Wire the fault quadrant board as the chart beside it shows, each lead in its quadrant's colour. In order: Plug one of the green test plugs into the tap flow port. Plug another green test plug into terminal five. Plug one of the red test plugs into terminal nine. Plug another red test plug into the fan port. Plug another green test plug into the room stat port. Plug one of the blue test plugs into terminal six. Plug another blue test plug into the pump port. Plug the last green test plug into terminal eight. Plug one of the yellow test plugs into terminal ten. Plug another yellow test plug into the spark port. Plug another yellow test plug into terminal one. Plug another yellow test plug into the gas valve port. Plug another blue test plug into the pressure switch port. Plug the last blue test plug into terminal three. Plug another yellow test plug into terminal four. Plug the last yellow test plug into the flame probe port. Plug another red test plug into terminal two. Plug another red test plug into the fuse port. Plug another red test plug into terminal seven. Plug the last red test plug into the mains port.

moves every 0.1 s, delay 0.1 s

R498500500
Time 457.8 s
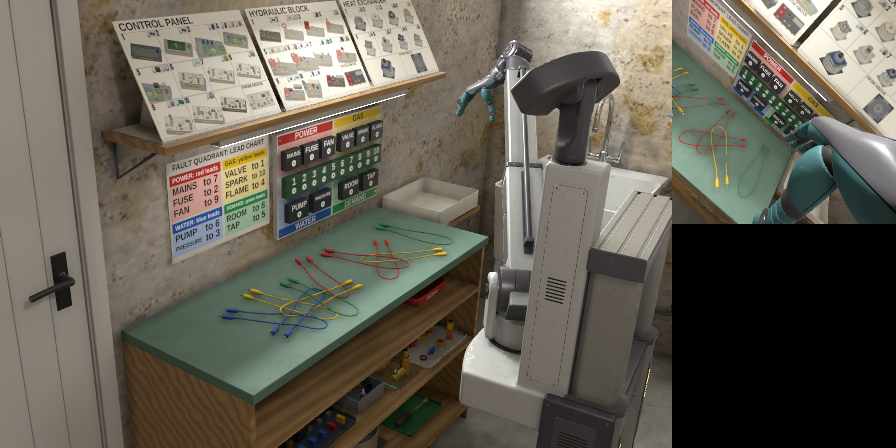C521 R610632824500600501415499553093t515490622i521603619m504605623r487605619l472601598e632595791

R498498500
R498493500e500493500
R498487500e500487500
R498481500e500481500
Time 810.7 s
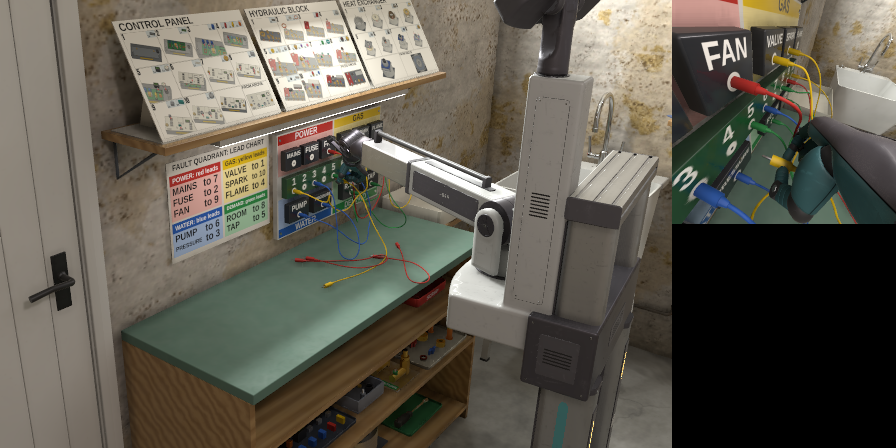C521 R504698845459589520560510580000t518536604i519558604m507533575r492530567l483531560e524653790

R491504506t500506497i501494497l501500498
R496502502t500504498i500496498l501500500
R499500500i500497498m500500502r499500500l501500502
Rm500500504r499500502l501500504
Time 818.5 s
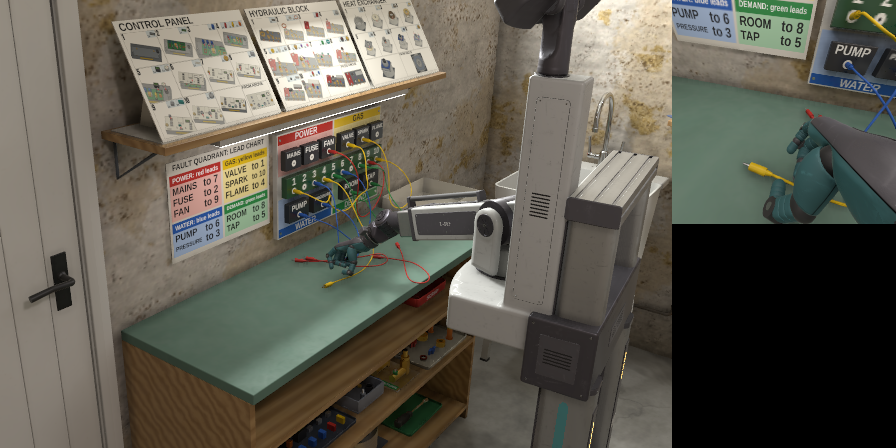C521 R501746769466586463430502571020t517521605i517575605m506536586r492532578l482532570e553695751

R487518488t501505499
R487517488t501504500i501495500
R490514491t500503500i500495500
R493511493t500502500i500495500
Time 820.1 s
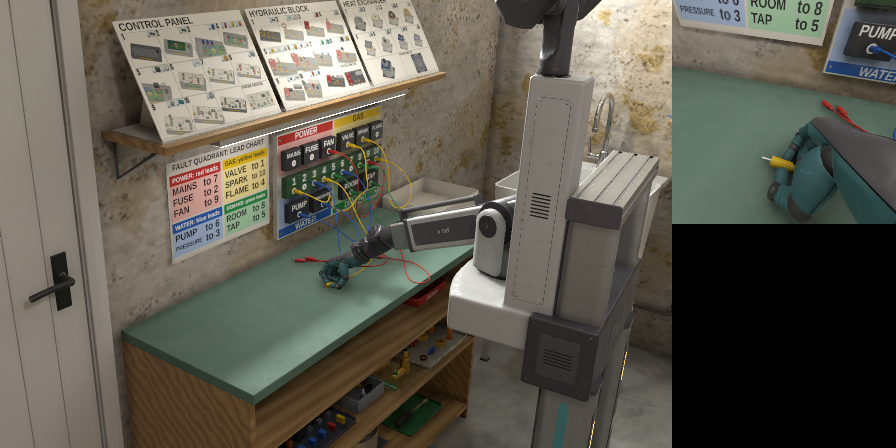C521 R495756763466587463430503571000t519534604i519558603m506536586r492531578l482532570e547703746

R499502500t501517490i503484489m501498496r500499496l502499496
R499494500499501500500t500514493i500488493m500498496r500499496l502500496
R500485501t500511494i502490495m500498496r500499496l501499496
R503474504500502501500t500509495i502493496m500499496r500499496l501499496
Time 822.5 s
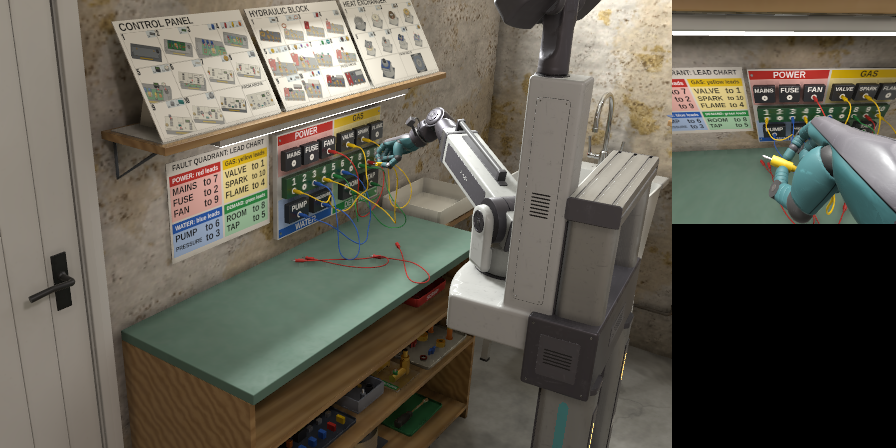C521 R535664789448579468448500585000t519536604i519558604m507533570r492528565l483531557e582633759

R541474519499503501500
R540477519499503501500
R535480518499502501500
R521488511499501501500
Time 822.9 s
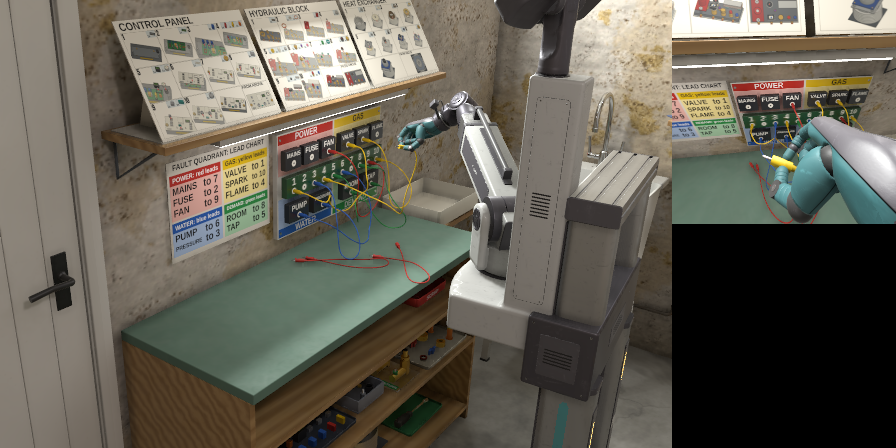C521 R552652797445578469451500587000t519536604i519558604m507533570r492528565l483531557e596624765

R507496505
Rt499503498
Rt499501499i501495497m500500502r499501499
Rt499500500i501496498m500500504r499501501l500500504
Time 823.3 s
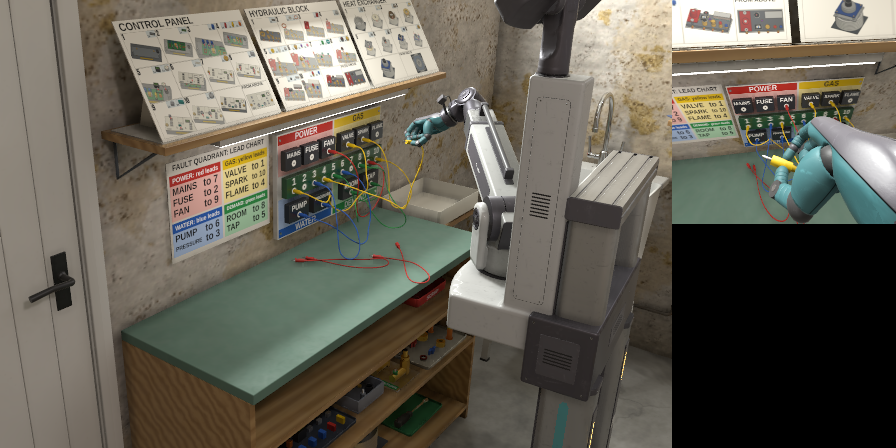C521 R556650799445577469452500588000t518536604i519558604m507533570r492528565l483531557e601622767

R499500500m500501505r499501502l500500505
Rt500501499m500501505r500501503
Rm500501504l501501504
hold
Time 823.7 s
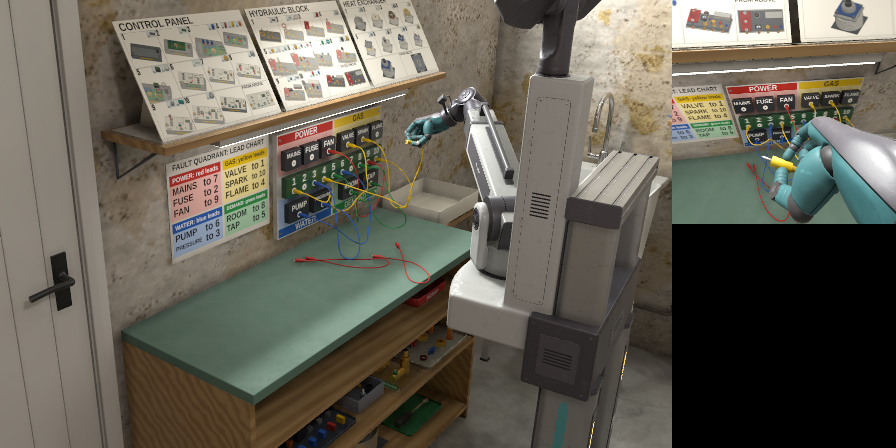C521 R556650798445577469452500588000t518535605i519558604m507533575r492530568l483531560e601622767

hold
hold
hold
B499494500
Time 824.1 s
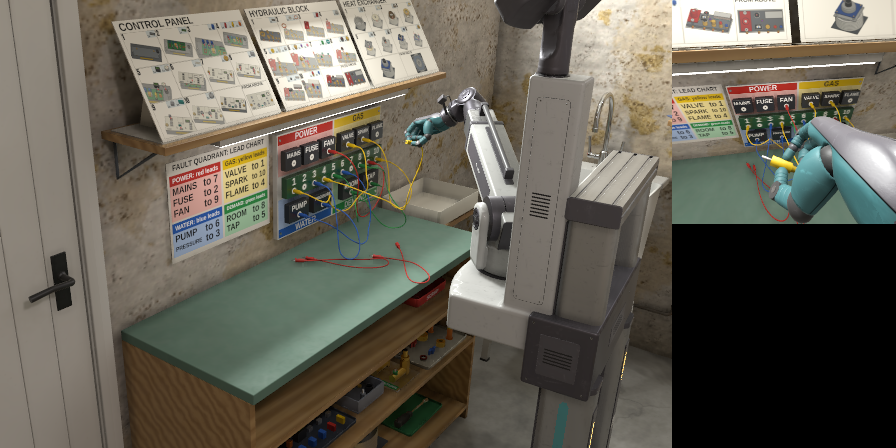C521 R556650798445577469452500588000t518535605i519558604m507534577r492530570l483531562e601622767

B499484500
B498472500
B497462500
B496454500
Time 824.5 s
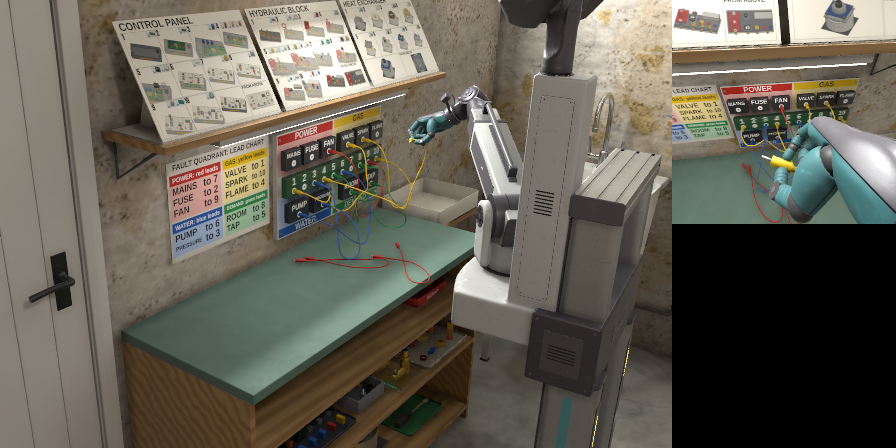C521 R561650805445578469452500588000t518535605i519558604m507534577r492530570l483531562e604622773

B496447500
B495443500
B495442501
B495443501
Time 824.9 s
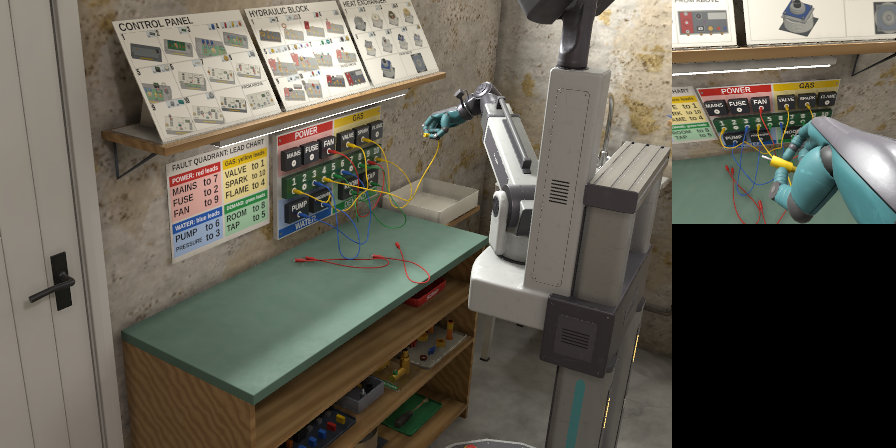C521 R574650823445577469452500588000t518535605i519558604m507534577r492530570l483531562e617622790

B496446500
B496452500
B496461500
B497471500
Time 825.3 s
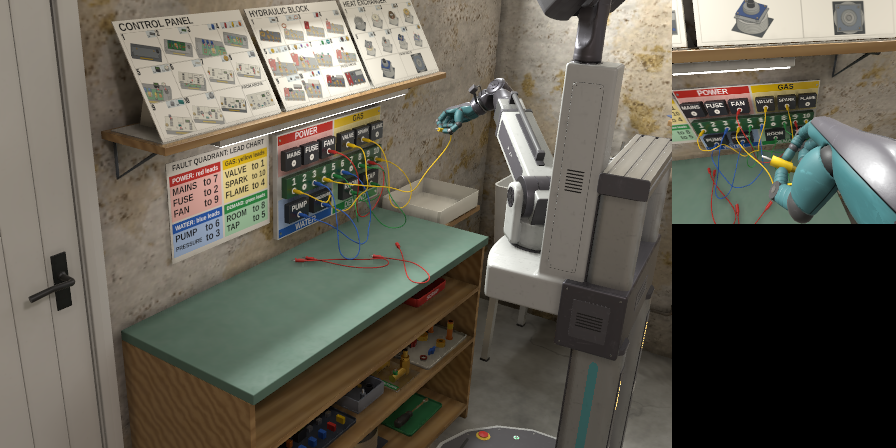C521 R588651841445577469452501587000t518535605i519558604m507534577r492530570l483531562e631622808

B499482500
hold
hold
hold
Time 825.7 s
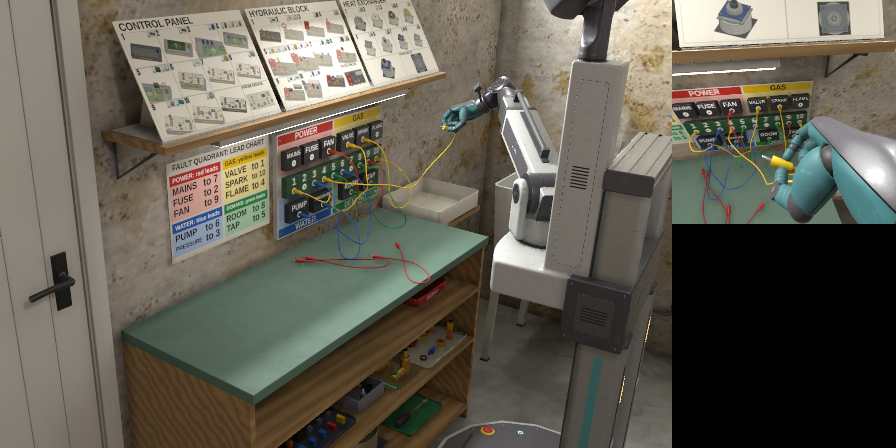C521 R591650846445577469452500587000t518535605i519558604m507534577r492530570l483531562e636622815

hold
hold
hold
hold
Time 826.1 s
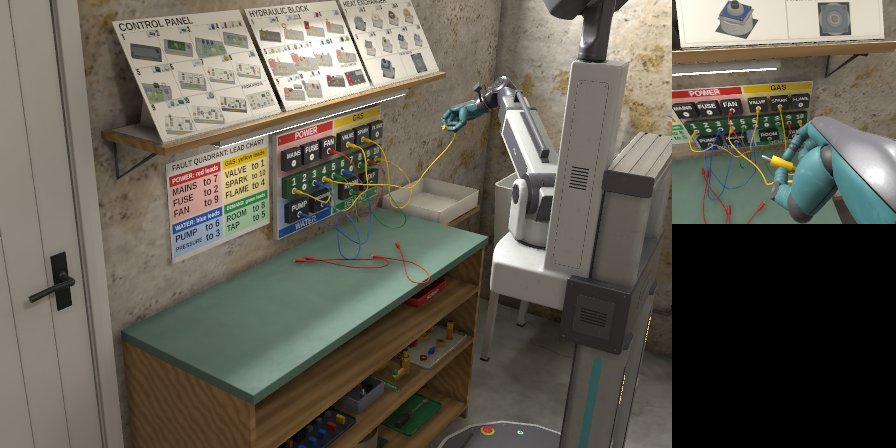C521 R591650846445577469452500587000t518535605i519558604m507534577r492530570l483531562e636622815

hold
hold
hold
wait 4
R495504508501504499500
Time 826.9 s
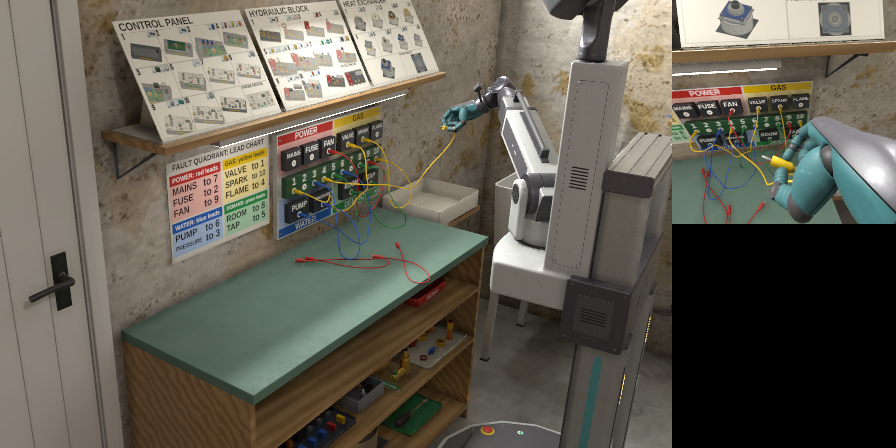C521 R591650846445577469452500587000t518535605i519558604m507534577r492530570l483531562e636622815

R490507517503509498500
R485511524504513497500t500502498m500500501r500500499l500500502
R483513529505516497500t500503498i500495497m500499500l500500501
R482514532506518496500i501495497m500500498r500499497l501500500
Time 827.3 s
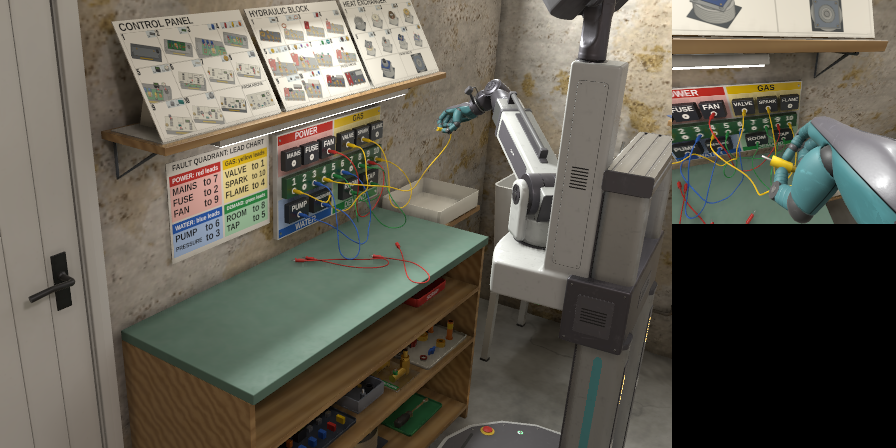C521 R587654854443580480464498593000t518535605i519558604m507534577r492530570l483531562e631624815

R481514532506518496500t500504497i501494496m500499497r500499496l501500498
R480514532507519496500m500499496l501500497
R481515532507519496500t500505497i501493497m500499496r499499496
R481515533506519496500r499500496l500500498
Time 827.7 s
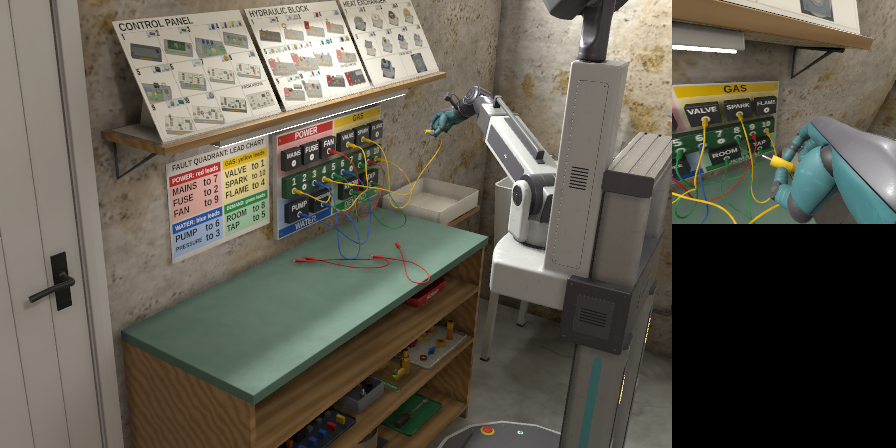C521 R580660868446584501489492599000t518535605i519557603m507532574r492529567l483531559e620628817

R481515533506518496500m500500497
R481515533506518496500i501494496r500500497
R481515533506519495500
R480514533507519495500
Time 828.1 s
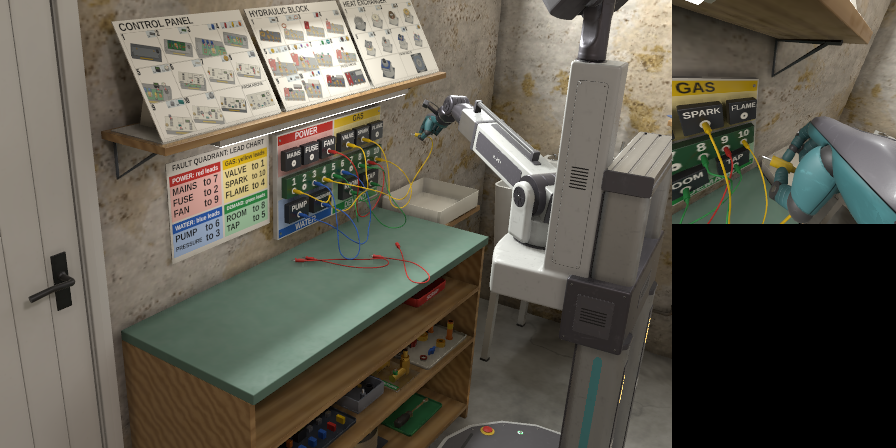C521 R573667883453586521514484598000t518535605i519557603m507532571r492529564l482531557e606634821

R479514533507518496500
R478514533506518496500
R477513532506519496500
R475510531506519496500
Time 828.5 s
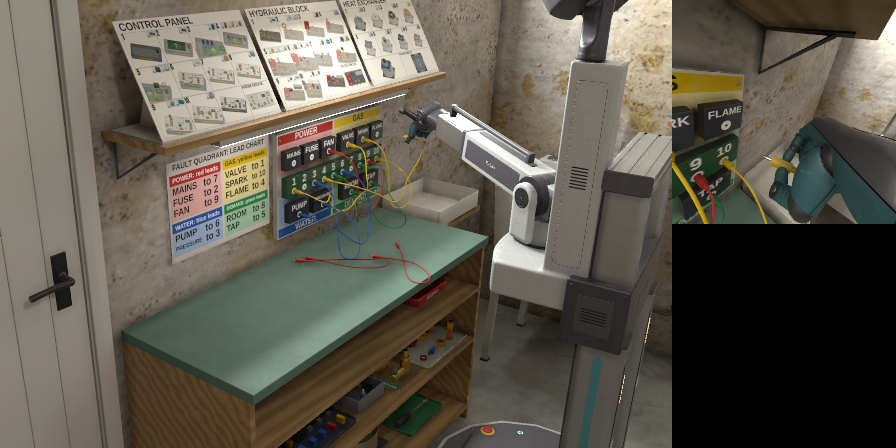C521 R565672897466586538537475589000t518535605i519557603m507532570r492529564l482531557e588640829

R473509530506517496500
R471506528505514496500
R472504525504510497500
R478501519502506499500t500504497i501495497l501500500
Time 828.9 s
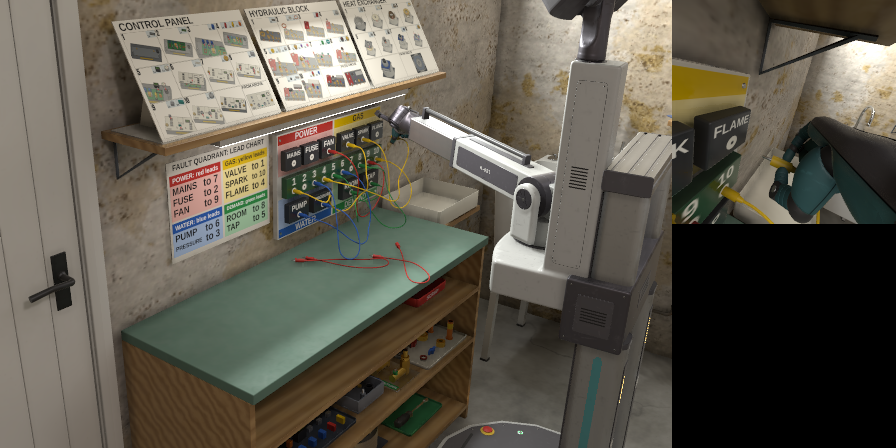C521 R554676910480584550555467577000t518535605i519557603m507532570r492529564l482531557e567646839

R484500513501502500500t500505497i501494497
R492500506t500504497i501495497
Rt500502498i501496498m500500501r500501500l501500502
Ri500497498m500501503r499501502l501500504
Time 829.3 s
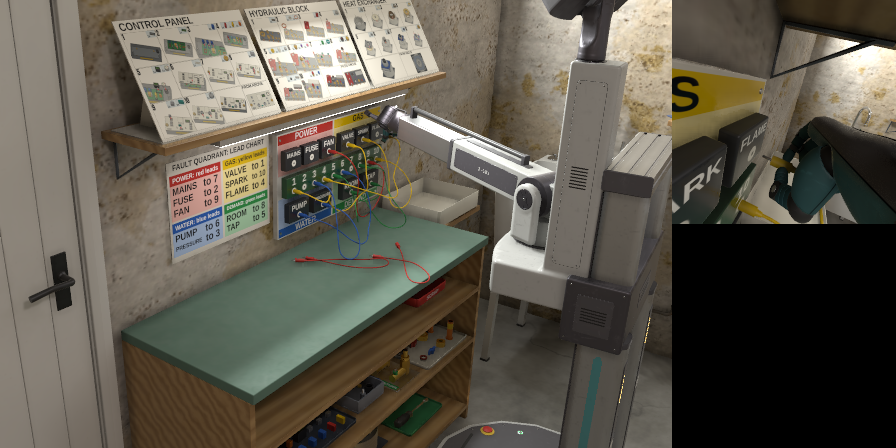C521 R549676914482584552557466575000t518535605i519557603m507532570r492529564l483531557e558647845

Ri501497498m500501505r499501503l501500505
Rm500501505r499500503
R497499501499501498500t500501498i501496498l501500503
R493499503497502496500
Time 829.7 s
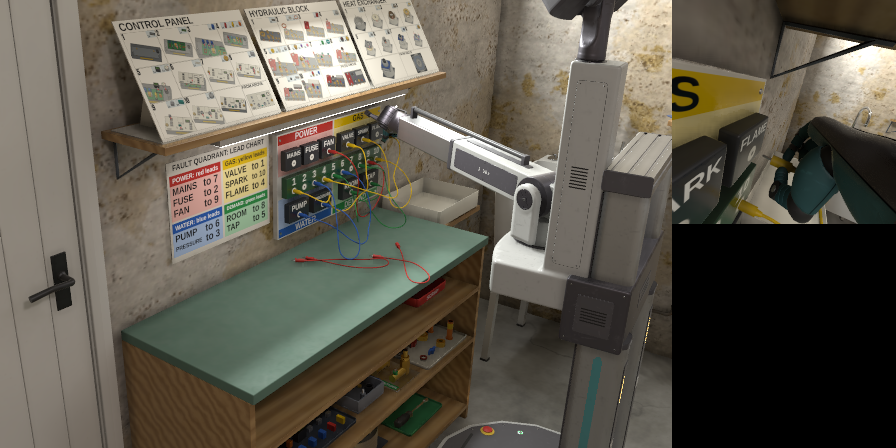C521 R549676914482584552557466575000t518535605i519558603m507533575r492529568l483531561e558647845

R491499504497502496500
R492499504m500500502r500501500l501501502
R495499503
R496500502
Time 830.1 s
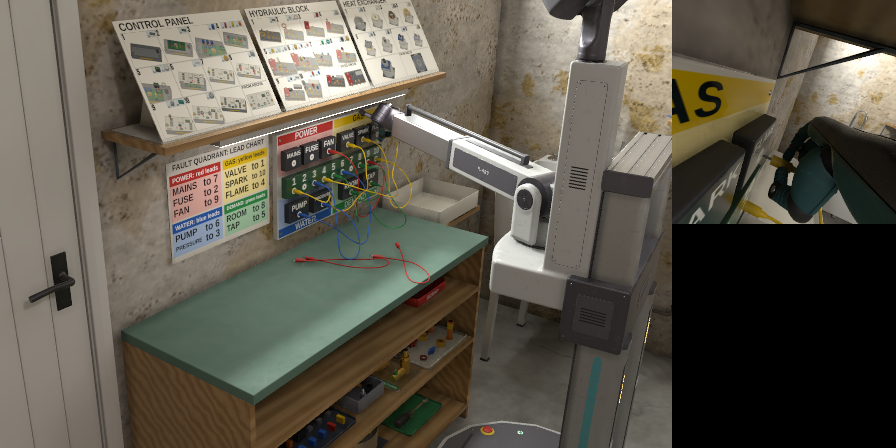C521 R546676916487586550557466575000t519535605i519558603m507533577r492530570l483531562e554645848

R497500501
R498500501
hold
hold
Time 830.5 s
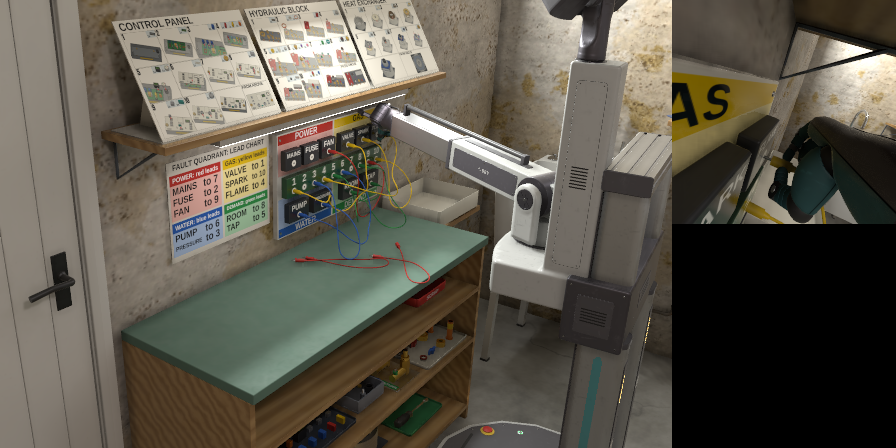C521 R545676916487586550557466575000t519535605i519558603m507533578r492530570l483531562e553645848

hold
R497500501t500504498i501494497r500499499
R495500503t500507497i501491495m500500498r500499497l501500499
R493500504t501508496i502490494m500499496r500499496l501500497
R493501504t501510494i502489493m500499496l501500497
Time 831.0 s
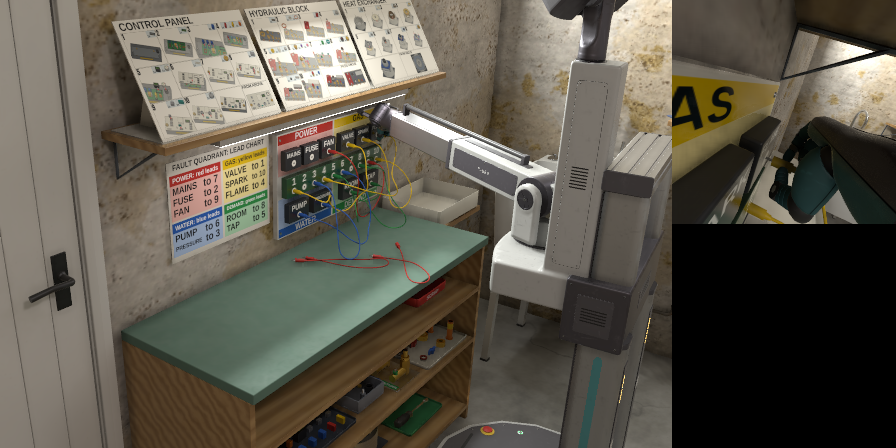C521 R545676917487586550557466574000t518535605i519557603m507533577r492530569l483531562e552645849

R492502505t502512493i502488492m500499496r500499496l501500497
R491502505t502514492i500487491m500500496r500500496
R490502504t503515490i500486490
R490502504t505517489i502485489m500500498l500500499
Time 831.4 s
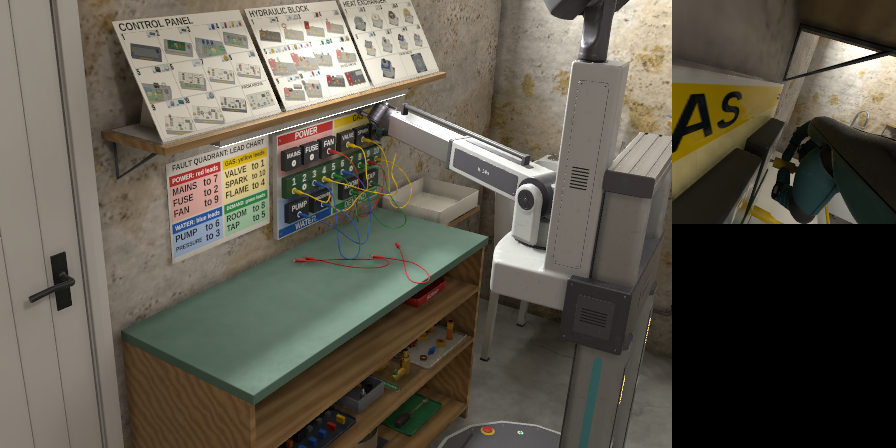C521 R543676918487586550557466574000t515536604i520556602m507532572r492529565l483531558e551645850

Rt506518488i503484489r499500498
Rt505518488m500500499
Rl501500500
hold
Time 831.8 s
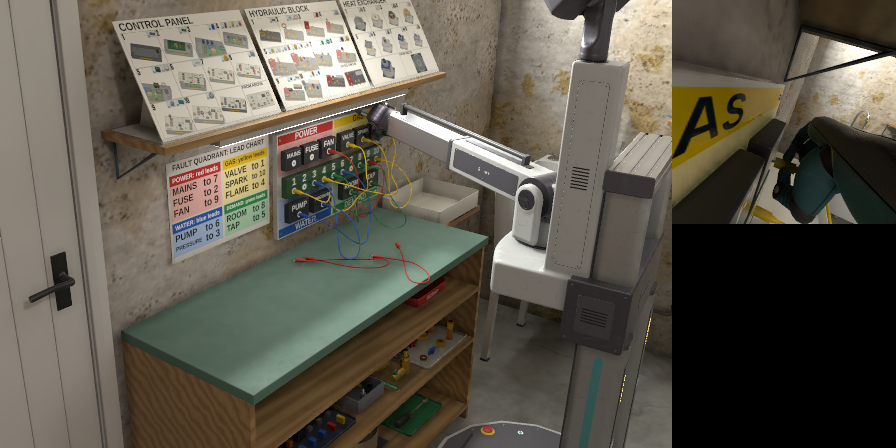C521 R543675918487586550558466574000t515537604i519556602m507532570r492529564l482531557e550646850

hold
R492503502
hold
R492502502
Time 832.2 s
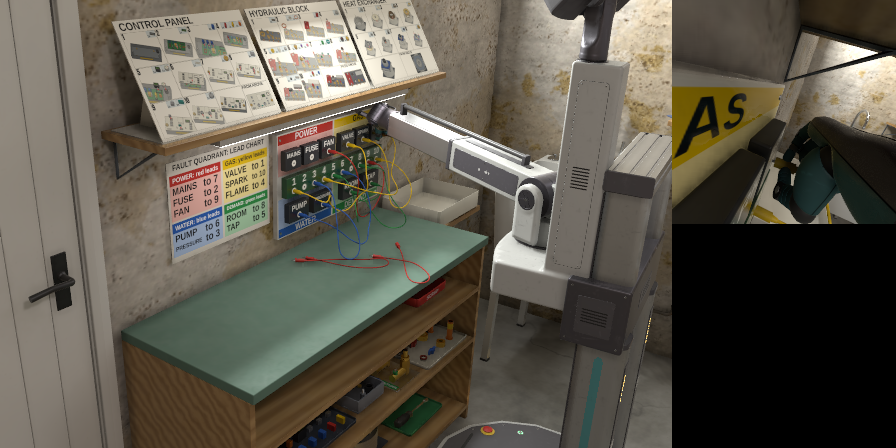C521 R543676918487586550558466574000t515537604i519557602m507533570r492529564l483531557e550646850

hold
R492503503
R492504504
hold
R493502504
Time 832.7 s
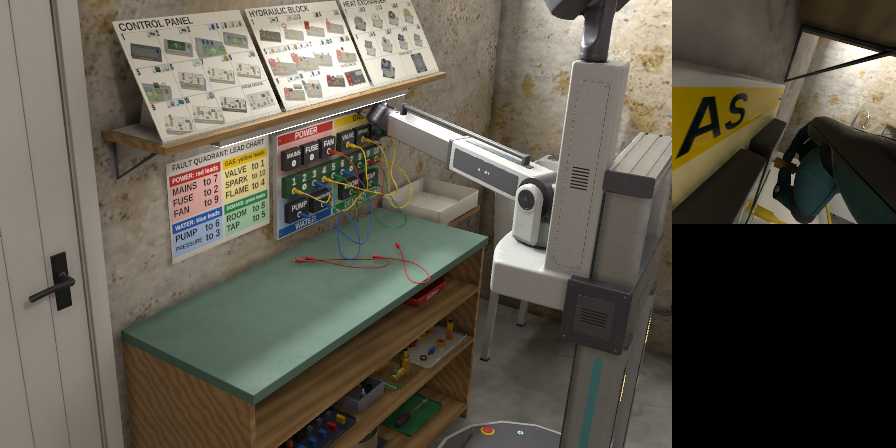C521 R542676918487586550558466574000t515537604i519556602m507533570r492529564l483531557e549646851

hold
hold
hold
R497502500t503510494i502491495
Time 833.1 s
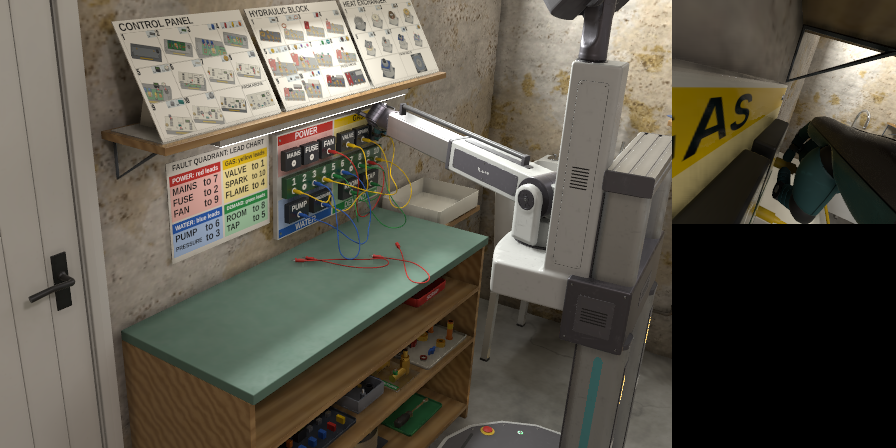C521 R542676919487586550557466574000t515537604i519556602m507533570r492529564l483531557e549646851

R499502498t500501500i500499500r500500499l501500500
Rt500499500i500501500r500499500l500499500
Rr499500500l500500501
R499501500t500498499i500499499r500501500l500501500
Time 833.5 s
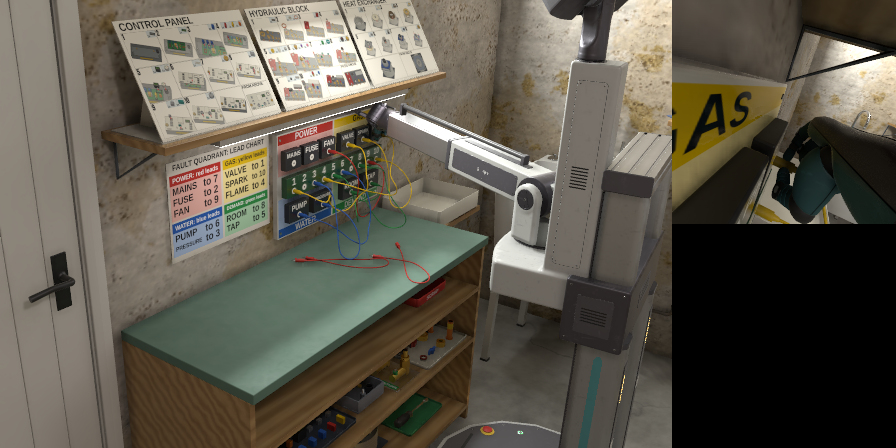C521 R542676918487586550557466575000t516536605i519559603m507533570r492528564l482530557e550646850

Ri500499500r500501500l500501500
Rt499495499i499503500
Rt500494500i498507502m500501508r500499505l500501504
R499501500t501496500i498508502m499502509r500499507l500500506
Rt502499500m499503509r499501510l500500510
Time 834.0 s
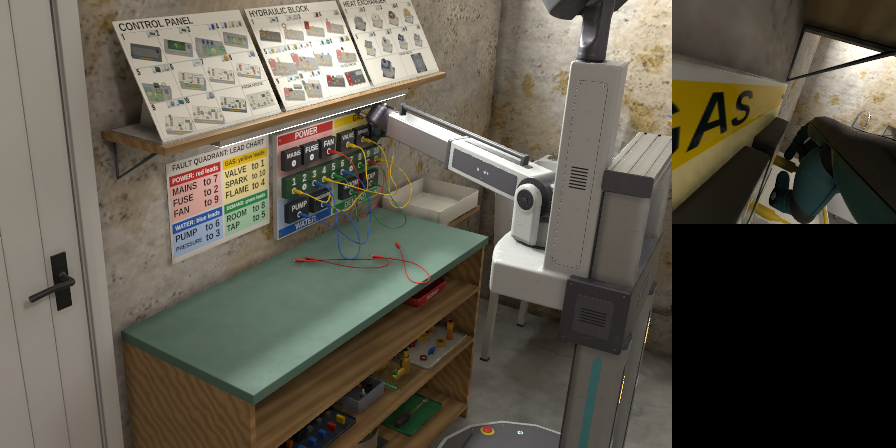C521 R542676918487586550557466575004t515530604i518564604m507533574r492529567l482531558e550646850

R500499499t502498500m499502506r499502508l500501508
R502496496t501495500i500504500r499503506l500501506
R507492491t500492502i499507500m500501503r500501503l501501504
R514491484500499500500t499493501m500501503r500501502l500500503
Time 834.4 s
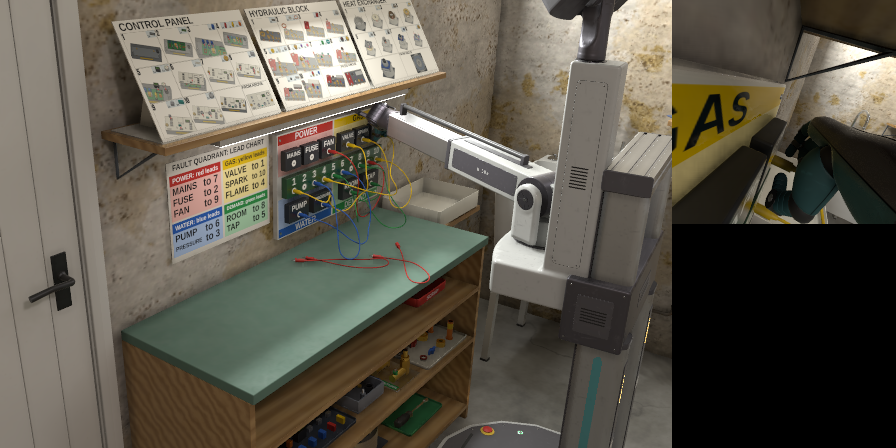C521 R543675917487586550557466575011t517526604i517570605m506535582r491531576l482532568e550645849

R518491474501498500500i499504500m500501503
R516493463502496501500l500500502
R509496454504493501500m500500502
R500500448505492501500m500500502
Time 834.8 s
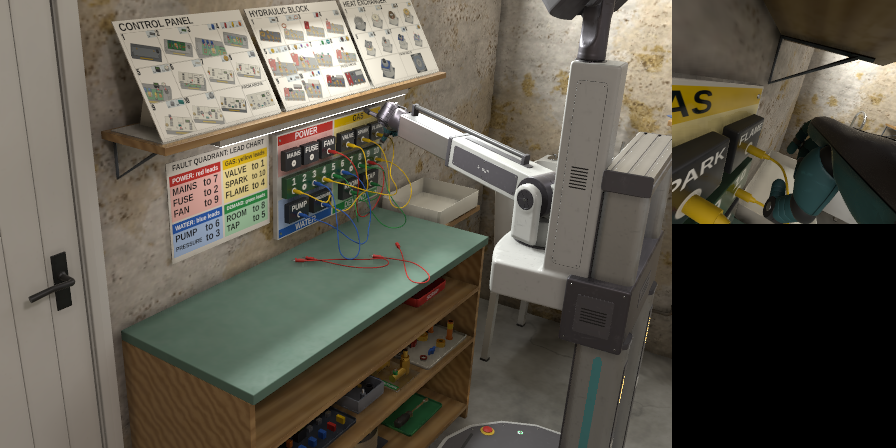C521 R549672904484585551554464576020t516521605i517575605m506536585r491531578l482532570e558643838

R493503446504492502500
R486506445503492502500
R482508447503493501500
R479511449502494500500
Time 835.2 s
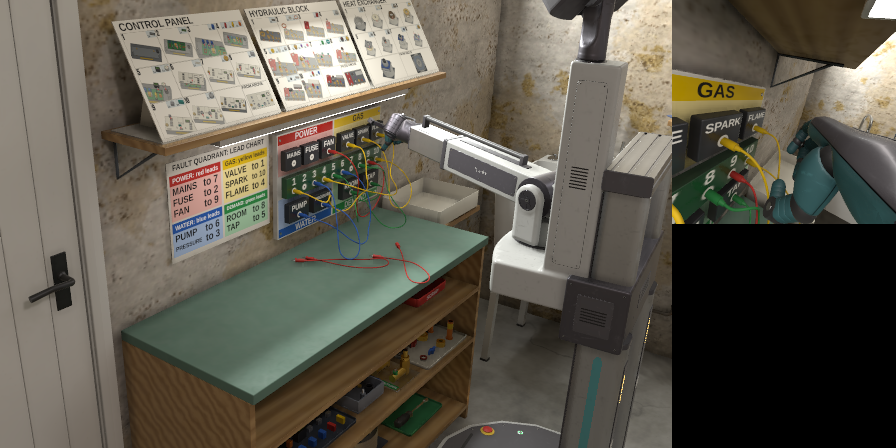C521 R545673881476581554546460580020t516521605i517575605m506536586r491531579l482532570e564646814

R477513450501495500500
R475515451501495501500
R474516452501495501500
R473518452500495500500
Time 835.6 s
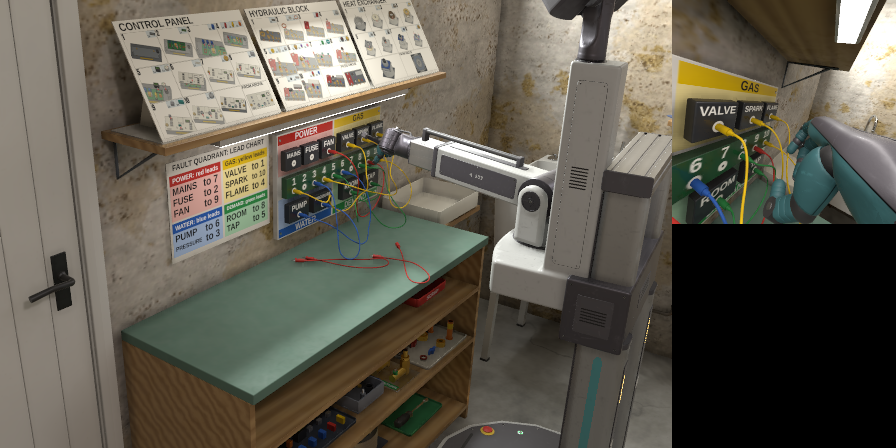C521 R536678860471579555540458582020t516521605i517575605m506536586r491531579l482532570e561652794

R472519454499496500500
R471521455499496501500
R471522456499496501500
R471524456498497500500
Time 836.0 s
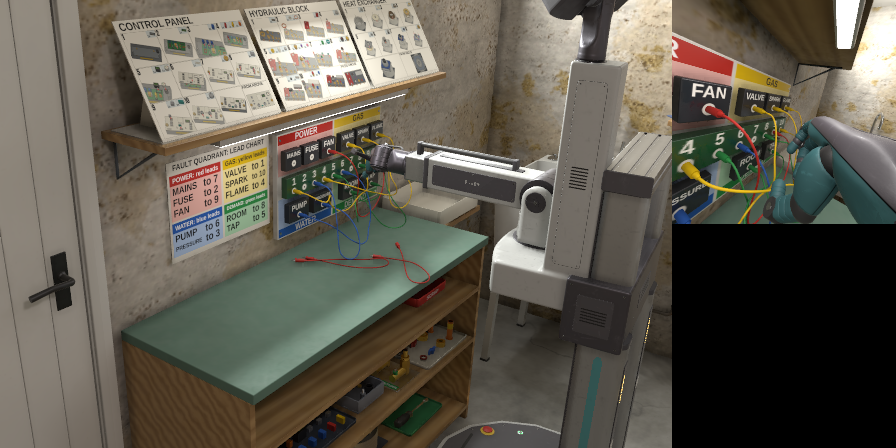C521 R524686839467578553535458584020t516521605i517575605m506536586r491531579l482532570e555659777

R470525458497497500500
R470526460497496500500
R470528461497496501500
R470530462496497501500
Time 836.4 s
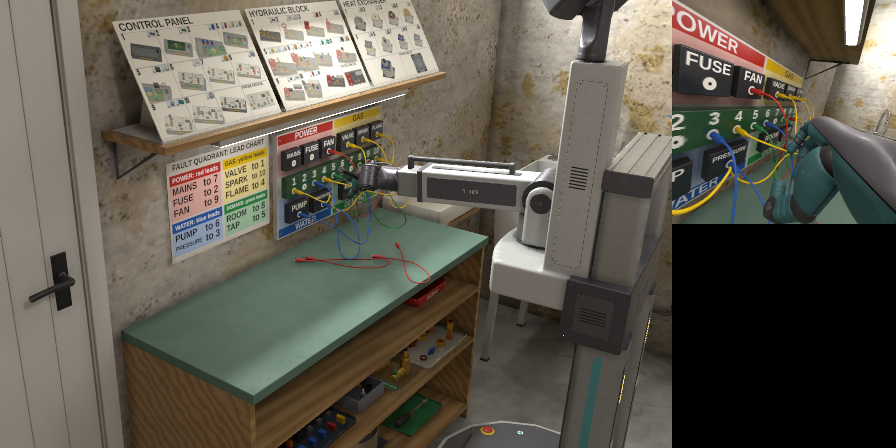C521 R512697821465579550531460586020t516521605i517575605m506536586r491531579l482532570e548666763

R470532464495497501500
R471534467494496501500
R471537471493496501500
R470540475491496501500
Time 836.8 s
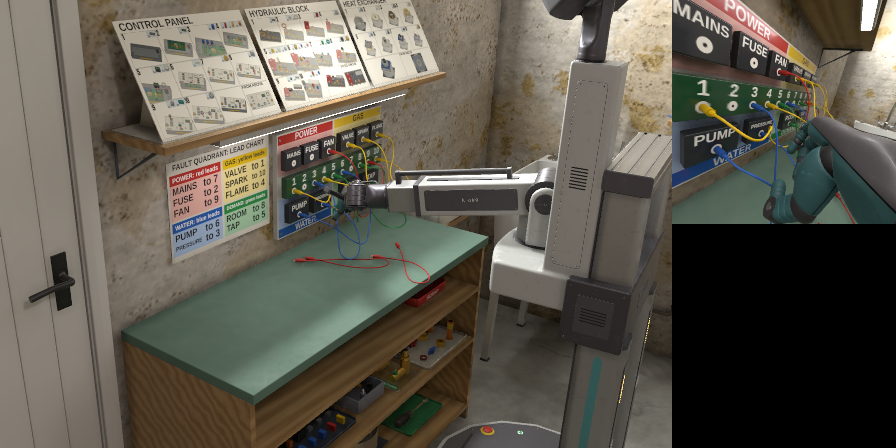C521 R499711806461582543528466590020t516521605i517575605m506536586r491531579l482532570e539675752

R471542481490495502500
R472545489488495502500
R475546499486494503500
R477546511485494504500
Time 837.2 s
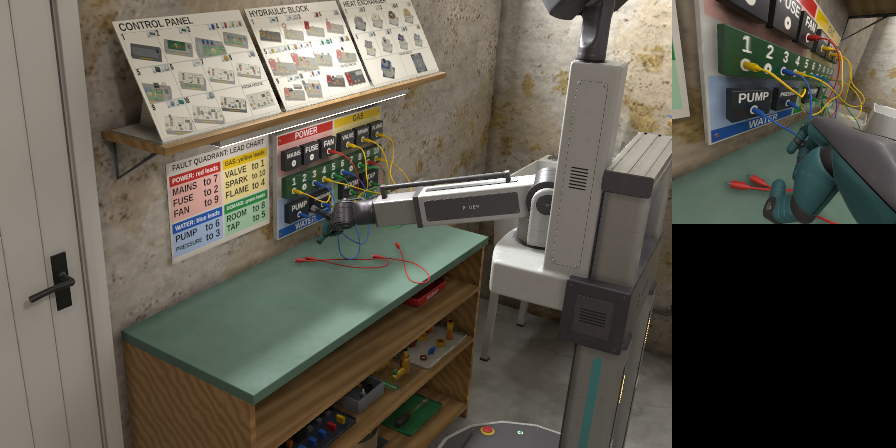C521 R487729798456586528523481595020t516521605i517575605m506536586r491531579l482532570e530686749

R481541519485494504500
R486529522488495503500
R493517519492497502500
R498508511496499501500
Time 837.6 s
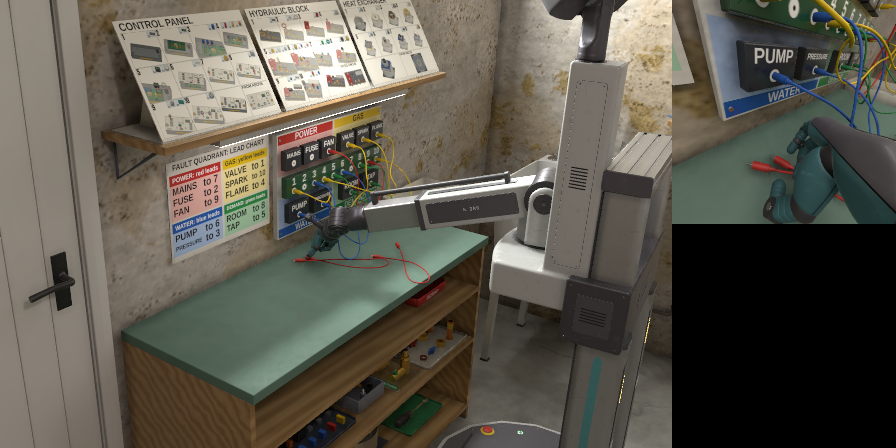C521 R479745804451587508516500599020t516521605i517575605m506536586r491531579l482532570e525695761

R500502504
hold
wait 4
R501500502
hold
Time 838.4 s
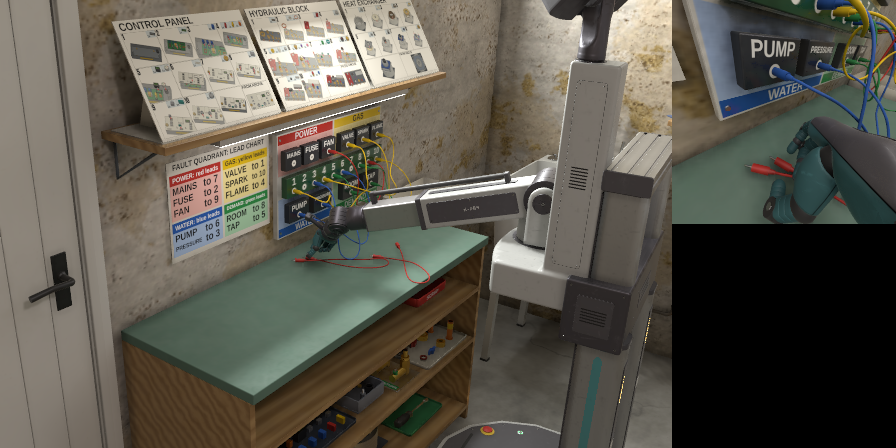C521 R479746806450586506516502599020t516521605i517575605m506536586r491531579l482532570e525696765

hold
hold
R491504501499496495500t500502499i500497500
R483507502498492490500t501504499i501495500
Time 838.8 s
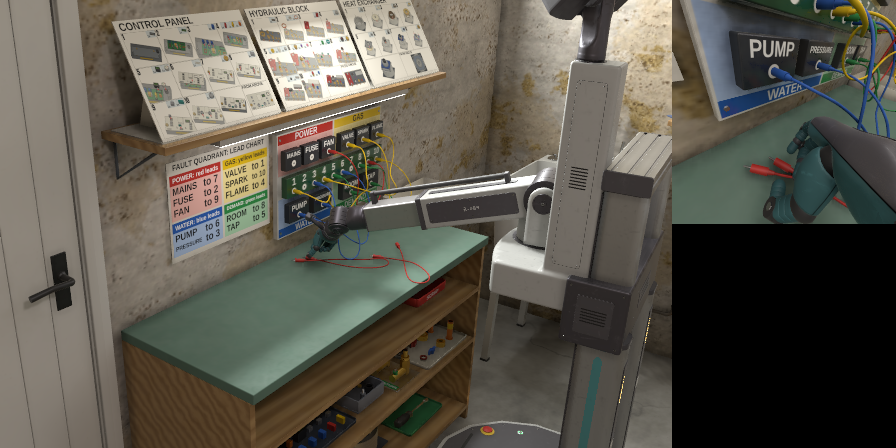C521 R479746806450586506516502599020t516521605i517575605m506536586r491531579l482532570e525696765

R480510502498491488500t501504499
R483512502498491489500t501504499i501495500
R488514502498494492500t500503500i500495500
R493515501499498496500t500503500i500496500
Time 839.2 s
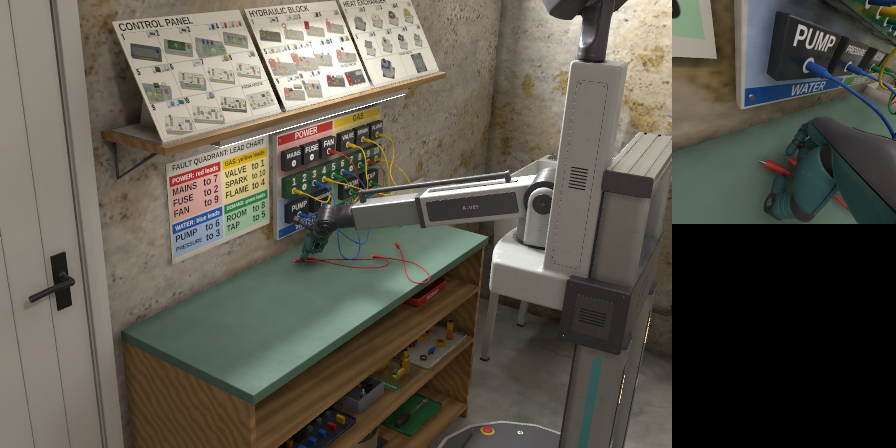C521 R473750806464593499504503600013t517525604i518570605m506536586r491531579l482532570e515697769

R497512500t500503500
R500508499t500503500
R501503496500497500500t501503499i501495498m500500499r500500498l501500499
R501502492500494500500t501508496i502489494m500498496r500499496l501500497
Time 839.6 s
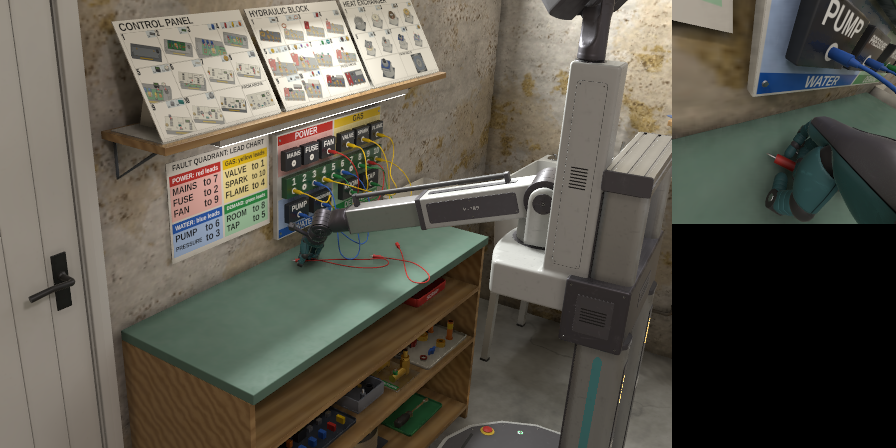C521 R471755806467594498503503600008t517528604i518566605m506536586r491531579l482532570e512701770

R501502490500491502500t502513494i503486492l502499496
R501502488499490505500t500498501i499504502m500501502r500500501l500501502
R502503488498489508500i498509505m500501503l500501502
R503503489498489511500t499493503i498510505
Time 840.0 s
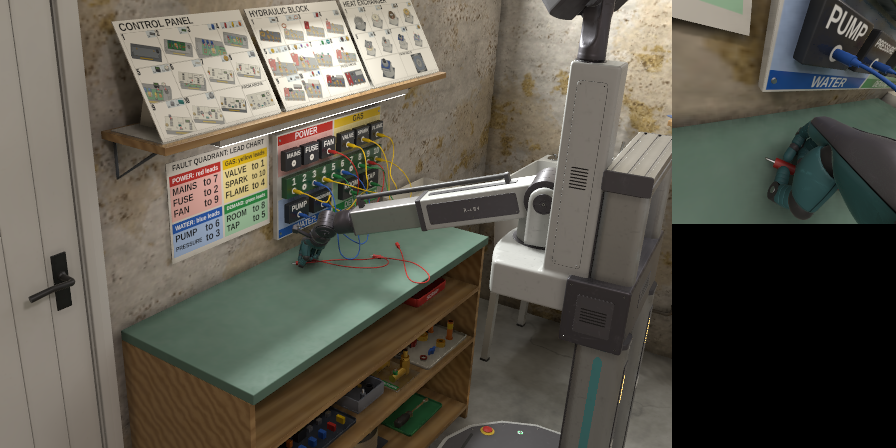C521 R471755802465594494491503600000t518535601i520558601m506535584r491531576l483531567e516701768

R504503491497490511500t499497501i499504501m500501501l500501502
R503504494497492510500r501501501
R501502499497496507500
R501500502498499503500i500499500r500500499
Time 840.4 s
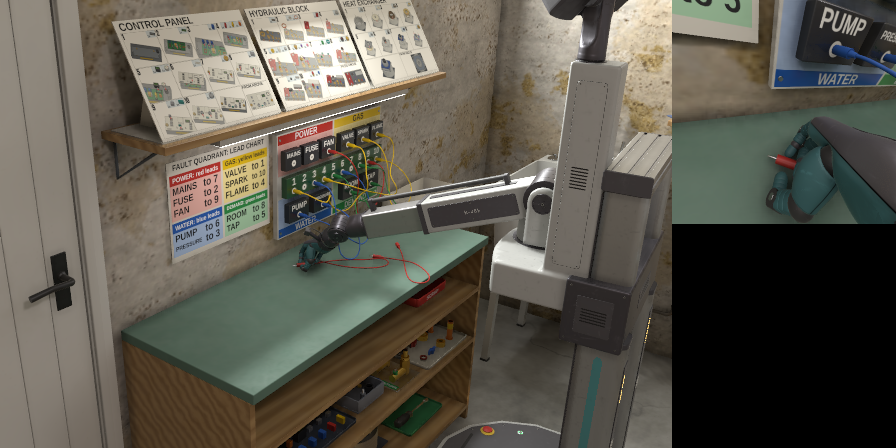C521 R472755797454588487476503597008t517529604i518567605m506536586r491532579l482533570e526704768

hold
hold
hold
R501501504t500501500i500498500
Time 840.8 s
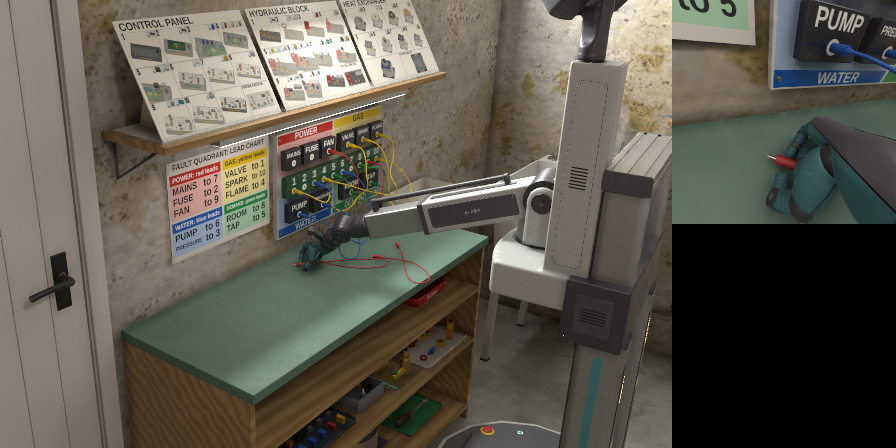C521 R472755797452586485475503597007t517529604i518566605m507537586r491532579l482533571e527704769

R502503506t501505500i501495499
R501505505
R500508502t500504500i500496500
Ri500496500
